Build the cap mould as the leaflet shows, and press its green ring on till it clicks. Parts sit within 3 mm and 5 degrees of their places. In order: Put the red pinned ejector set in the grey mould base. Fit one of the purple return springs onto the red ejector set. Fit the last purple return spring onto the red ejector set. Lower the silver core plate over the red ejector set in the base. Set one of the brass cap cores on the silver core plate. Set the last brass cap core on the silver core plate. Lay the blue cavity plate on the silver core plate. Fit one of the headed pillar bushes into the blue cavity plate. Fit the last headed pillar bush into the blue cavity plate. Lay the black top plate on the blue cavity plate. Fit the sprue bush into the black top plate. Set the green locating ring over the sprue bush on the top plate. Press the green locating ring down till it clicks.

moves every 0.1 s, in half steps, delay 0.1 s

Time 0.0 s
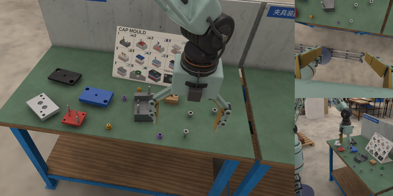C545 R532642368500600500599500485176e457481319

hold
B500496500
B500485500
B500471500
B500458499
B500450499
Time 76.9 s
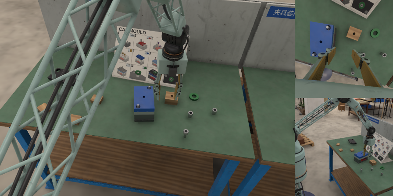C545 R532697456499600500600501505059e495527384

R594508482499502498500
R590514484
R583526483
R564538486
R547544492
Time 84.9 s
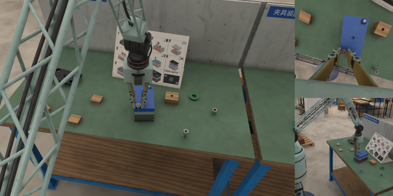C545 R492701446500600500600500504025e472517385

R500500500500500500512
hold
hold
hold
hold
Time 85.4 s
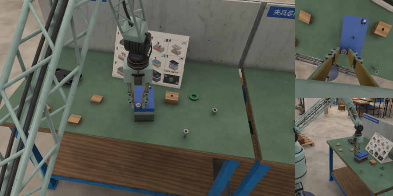C545 R492701446500600500600500504037e472517385

hold
R500484500
R505470502
R529466504
R556476505500500500510
R584494507
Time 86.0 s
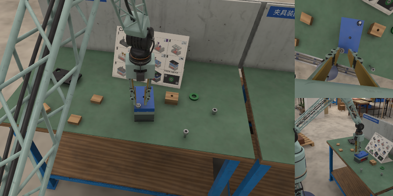C545 R498694447500600500600500504037e475514382

R600506508
R606518512
R606518512
R606516512
R606518512
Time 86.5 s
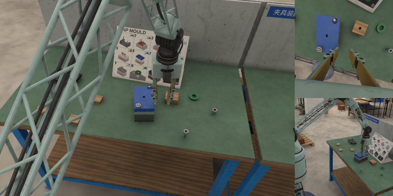C545 R527697450498600500600502504047e493523382

R604518511
R606518512
R606520512
R605518513
R605518513
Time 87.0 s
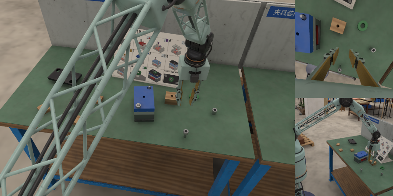C545 R555702453498600499600502504047e510536383

R606518510
R602518512
R599518511
R588520510
R572520509
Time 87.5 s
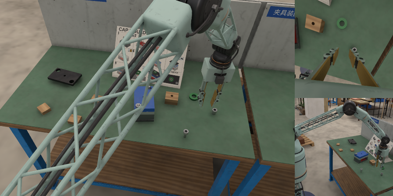C545 R583707456498600499600502504047e525552382

R553520507
R538520504
R521516503
R508510503
R501504502
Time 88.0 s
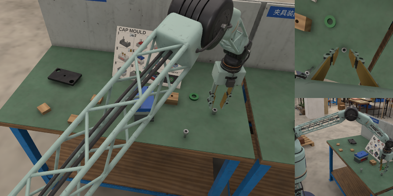C545 R592712457499600500600501504047e530560383

R500502500
hold
hold
hold
hold
R501512502
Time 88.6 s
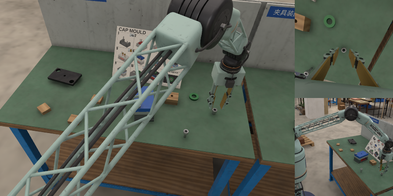C545 R592712457500600500600500504047e530559383

R499522503
R498530501
R500528500
R500522500
R500514500
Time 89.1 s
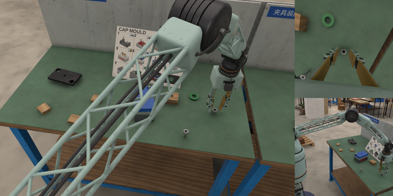C545 R592719457500600500600500504047e531564384

hold
hold
R500500500499500498474
hold
hold
